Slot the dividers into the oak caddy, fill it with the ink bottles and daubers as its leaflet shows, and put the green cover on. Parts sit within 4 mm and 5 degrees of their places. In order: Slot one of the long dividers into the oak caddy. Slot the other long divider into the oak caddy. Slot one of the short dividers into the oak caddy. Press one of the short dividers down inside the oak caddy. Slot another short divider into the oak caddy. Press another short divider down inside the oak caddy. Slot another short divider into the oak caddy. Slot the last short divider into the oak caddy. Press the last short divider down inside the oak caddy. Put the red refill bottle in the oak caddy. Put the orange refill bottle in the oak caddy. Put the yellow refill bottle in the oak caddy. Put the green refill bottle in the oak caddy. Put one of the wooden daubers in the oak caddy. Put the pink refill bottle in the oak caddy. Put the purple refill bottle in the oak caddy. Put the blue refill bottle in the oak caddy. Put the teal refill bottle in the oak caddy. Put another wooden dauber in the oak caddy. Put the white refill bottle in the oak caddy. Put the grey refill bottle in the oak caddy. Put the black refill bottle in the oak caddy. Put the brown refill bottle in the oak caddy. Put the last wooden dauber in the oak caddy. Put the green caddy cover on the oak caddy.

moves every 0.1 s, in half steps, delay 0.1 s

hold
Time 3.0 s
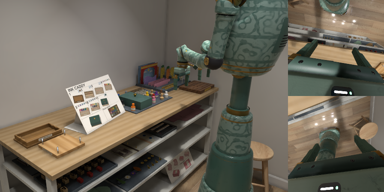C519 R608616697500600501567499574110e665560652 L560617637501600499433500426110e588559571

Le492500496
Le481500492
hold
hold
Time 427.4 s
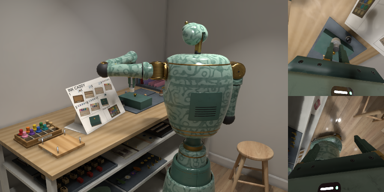C519 R626722710501600500599499510110e639666640 L479635699502599511403500525017e442588632

B472527501
B469529500
B467532500
B467533501
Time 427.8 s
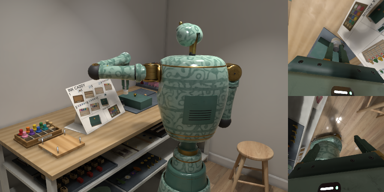C519 R614722694501600500599499510110e625666623 L467635683502599511403500525017e429588615

B467533501
B466534500
B466533500
B467532501
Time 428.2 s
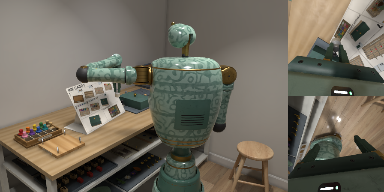C519 R601722679501600500599499510110e613666607 L454635667503599511403500525017e416588598

B469530501
B472528500
B474526500
B477523501
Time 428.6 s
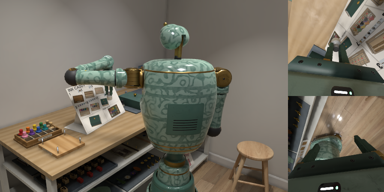C519 R590722665501600500599499511110e602666594 L443635653503599511403500524017e405588584

B481519501
B485515500
B489510500
B493507500
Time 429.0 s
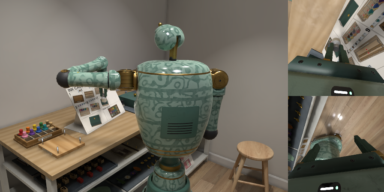C519 R584722658501600500599499511110e597666588 L437635645503599511403500524017e400588578

L501498498
hold
hold
hold
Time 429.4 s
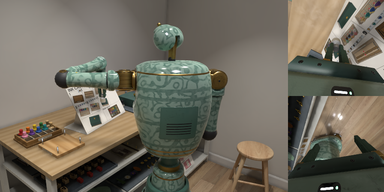C519 R583722657501600500599499511110e595666586 L436635644503599511403500524017e398588576

hold
hold
hold
L495498490
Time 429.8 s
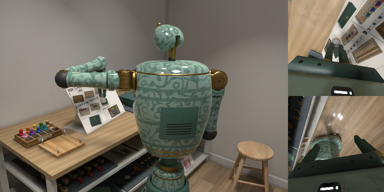C519 R583722657501600500599499511110e595666586 L436635644503599511403500524017e399588576

L487496478
L476494461497500500500
L464492444
L453492427496498502500
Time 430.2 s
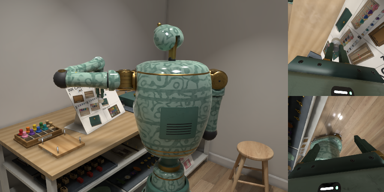C519 R583722657501600500599499511110e595666586 L431634636502599510403500524017e399585566

L446490413494498500500
L444488409493498502500
L443488407493498502500e537478397
L444490406493498502500e543486402
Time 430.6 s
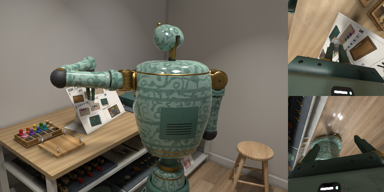C519 R583722657501600500599499511110e595666586 L421632620501600507403500523017e403579548

L441490406493496502500e548490409
L439494409492496501500e547492422
L433498415492496501500e544498438
L421506426493496502500e534506455
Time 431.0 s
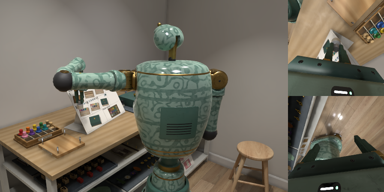C519 R583722657501600500599499511110e595666586 L406631598501600502402500520017e415577525

L412514436495496503500e521512473
L406520447496496502500e508518488
L403524455e498524499
L402528460497498503500e492526506
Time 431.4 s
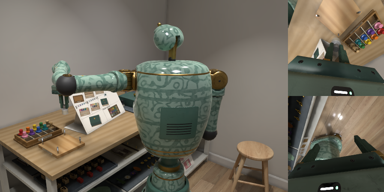C519 R583722657501600500599499511110e595666586 L387635586501600500402501518017e418581521

L402528460497498503500e489528509
L402526457e487528515
L402526457500498503500e483526520
L408522459500496503500e482524524
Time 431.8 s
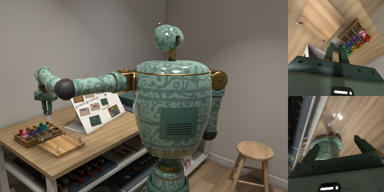C519 R583722657501600500599499511110e595666586 L368640578501600499401501517017e416585523

L412518461e481518528
L424520465499498502500e477516533
L439524473e478514531
L459534483e485516524
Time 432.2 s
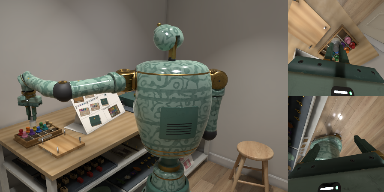C519 R583722657501600500599499511110e595666586 L351645570501600499401501515017e411590529

L475542492500500503500e492520515
L487534497e495514509
L496524499e500512503
L500510500500500500500
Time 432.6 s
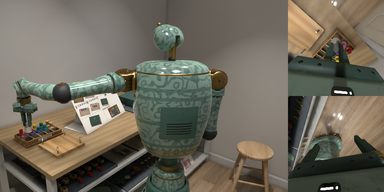C519 R583722657501600500599499511110e595666586 L346653568500600499401500514017e409593533

hold
hold
hold
L496506502500500503500
L493516505
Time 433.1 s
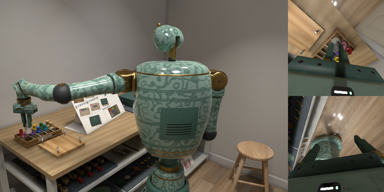C519 R583722657501600500599499511110e595666586 L346654568500600499401500514017e409594533

L495530503500500503500
L499538502
L500536500
L500530500
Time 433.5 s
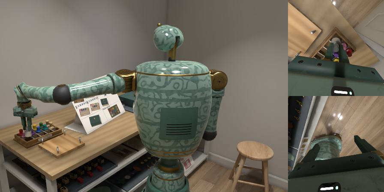C519 R583722657501600500599499511110e595666586 L345660568499600499401499515017e409595534

L500526500
L500526500
L500522500
L501516498
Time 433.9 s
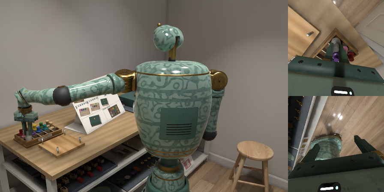C519 R583722657501600500599499511110e595666586 L345666569499600499401499515017e409597535

L501508498
hold
hold
L500500500500500500510
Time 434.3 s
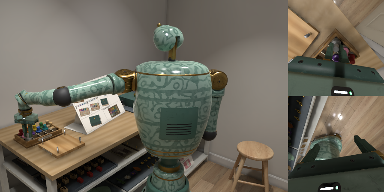C519 R583722657501600500599499511110e595666586 L345669568499600499401499515017e408598535

hold
hold
hold
L500496500
L500488500
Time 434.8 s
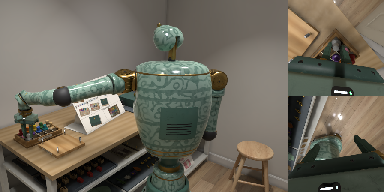C519 R583722657501600500599499511110e595666586 L345668568499600499401499515027e408598536

L502480501
L503466503e501494496
L502452510e500490494
L506444532e493486505
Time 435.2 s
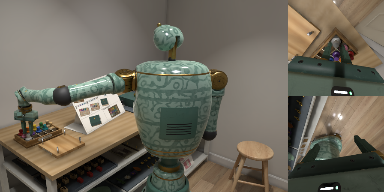C519 R583722657501600500599499511110e595666586 L346661569498600499401499515027e409596535

L508442558501500498509
L511446579501502498500
L515454593501502498500
L519458597501502498500
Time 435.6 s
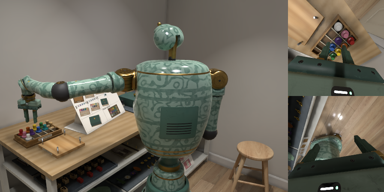C519 R583722657501600500599499511110e596665586 L348650585499600500401499515036e405592540

L519460597
L522460596504500498500e481492552
L526460595e484496552
L529458592503502500500e485494553
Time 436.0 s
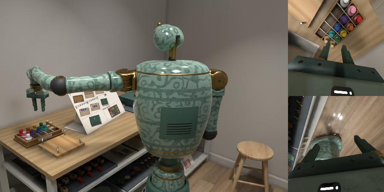C519 R583722657501600500599499511110e595666586 L353642606500600502401500516036e401589551

L532458591
L536458590
L537458588501500498500
L539460590
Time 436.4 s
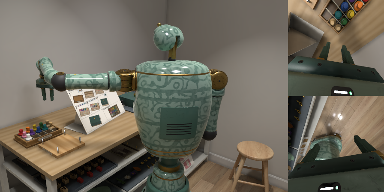C519 R583722657501600500599499511110e595666586 L359634623500600503401500516036e399588560

L540464591
L536468593
L535470594500498500500
L530476590e507482583
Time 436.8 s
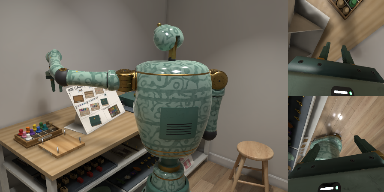C519 R583722657501600500599499511110e595666586 L368625646501600503401500516036e399585581

L525480583
L522484569
L518490553499500502500
L511492536
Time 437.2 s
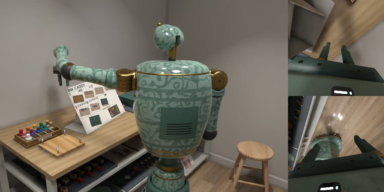C519 R583722657501600500599499511110e595666586 L373622661501600502401500515036e402582596

L506494521
L502496510
hold
hold
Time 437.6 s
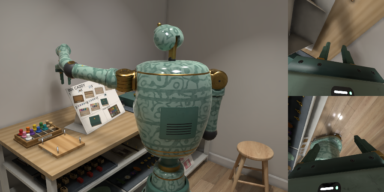C519 R583722657501600500599499511110e595666586 L373622664500600502401500515036e403581599

hold
B501499500
B503497500
B506494500
B509491500
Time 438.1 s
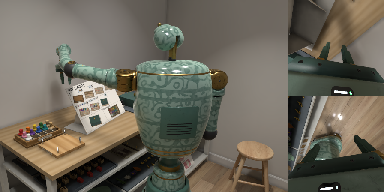C519 R584722658501600500599499511110e596666587 L374622665500600502401500515036e405581600

B512488500
B515485499
B518482499
B521480500
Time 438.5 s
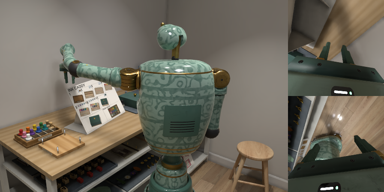C519 R589722664501600500599499511110e600666592 L379622672500600502401500516036e408581605

B523477500
B525475499
B527473499
B528471500
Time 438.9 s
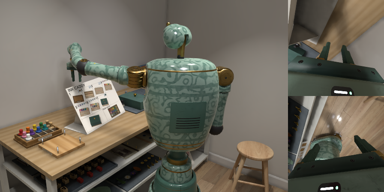C519 R598722675501600500599499510110e609666602 L388622683500600502401500516036e417581616

B530470500
B531469499
B531469499
B532468499
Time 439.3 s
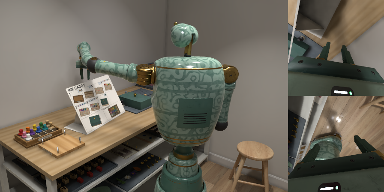C519 R611722691501600500599499510110e623666620 L402622700500600502401500516036e431581634

B532469499
B531469499
B530470499
B529471500
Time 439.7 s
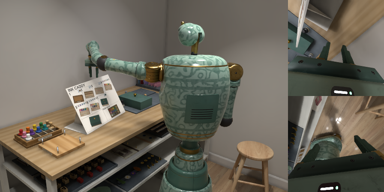C519 R623722706501600500599499510110e635666635 L414622715500600502401500516036e443581650

B528472500
B527473499
B524476499
B521479499
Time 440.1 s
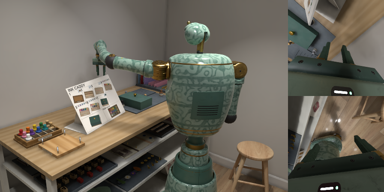C519 R634722718501600500600499510110e645666647 L424622728500600502401500516036e453581662

B519481500
B517483500
B514486500
B511489499
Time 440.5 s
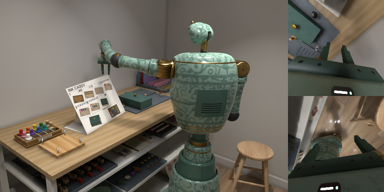C519 R640722726501600500600499510110e650666654 L430622735500600502401500516036e459581669

B508492499
B504496500
hold
hold
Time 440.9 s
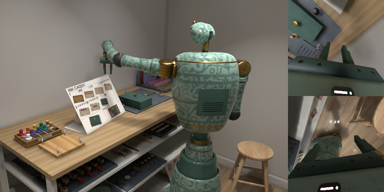C519 R642722729501600500600499510110e654666657 L433622739500600502401500517036e462581673

hold
hold
L506504505
L514512512
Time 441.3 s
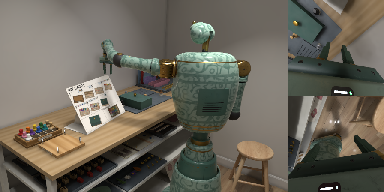C519 R642722729501600500600499510110e654666657 L433622739500600502401500517036e462581673

L526526522
L537538534
L549550547
L557558554
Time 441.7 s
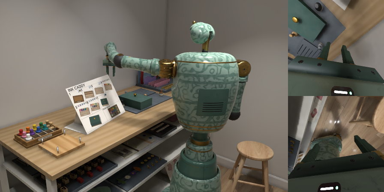C519 R642722729501600500600499510110e654666657 L440630746500600502401500516036e463584677

L561560555500500500500
L561562558
L563562559500498500500
L561562558
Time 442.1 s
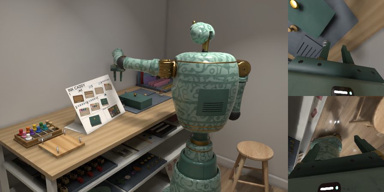C519 R642722729501600500600499510110e654666657 L452642757500600501401500516036e467588684

L555560552500500500500
L547560543
L535554533500500500500
L523546522
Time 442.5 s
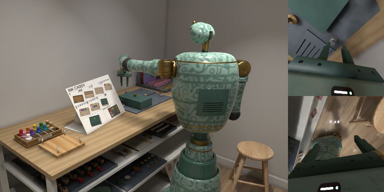C519 R642722729501600500600499510110e654666657 L463656767500600500401500516036e475594695

L512532510
L503522503
hold
L501502498
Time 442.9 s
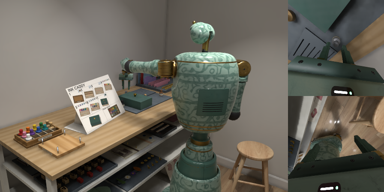C519 R642722729501600500600499510110e654666657 L465662770500600500401500516036e479597699

hold
hold
L499508504
L499518507
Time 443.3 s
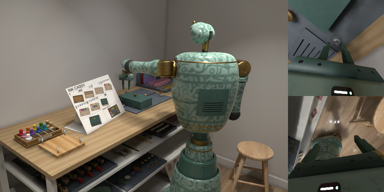C519 R642722729501600500600499510110e654666657 L465663770500600500401500516036e479598700

L499528507
L499534504
L499530502
L498520499
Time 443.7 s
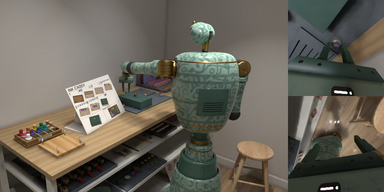C519 R642722729501600500600499510110e654666657 L465670771500600500401500516036e483601702

L500508500
hold
hold
L501500498500500500464
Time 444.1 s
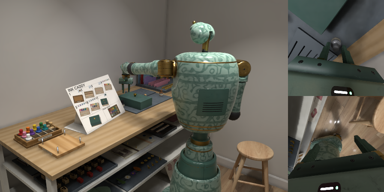C519 R642722729501600500600499510110e654666657 L465671771500600500401500516036e483602702

hold
hold
hold
L500496500
L500488500
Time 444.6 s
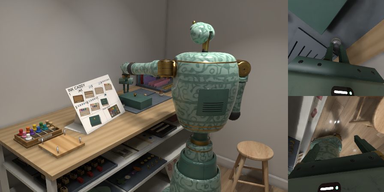C519 R642722729501600500600499510110e654666657 L465671771500600500401500516017e483602702

L500476497
L494454492e480472486
L486434483
L469428463
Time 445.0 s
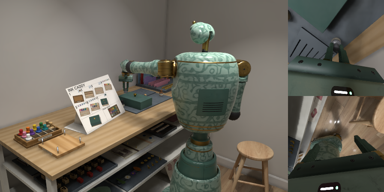C519 R642722729501600500600499510110e654666657 L464662770500600500401500516017e479597699

L453430444
L444434433
L440436428500500500500
L440438428
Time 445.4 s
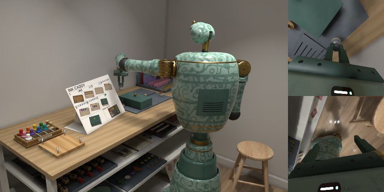C519 R642722729501600500600499510110e654666657 L454649758500600501401500516017e470592689

L439436430501500498500
L442436432
L439434432501502498500
L441438437
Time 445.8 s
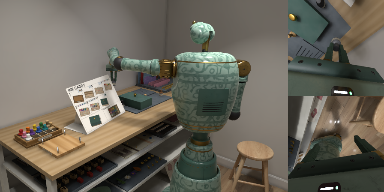C519 R642722729501600500600499510110e654666657 L440634742501600503401500516017e461586672

L443446441502502501500
L451458450502502501500
L460466461
L472476474501500498500
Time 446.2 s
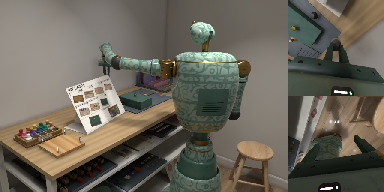C519 R642722728501600500600499510110e654666657 L430625732501600504402500518017e459584666

L485486484
L492494494
hold
hold
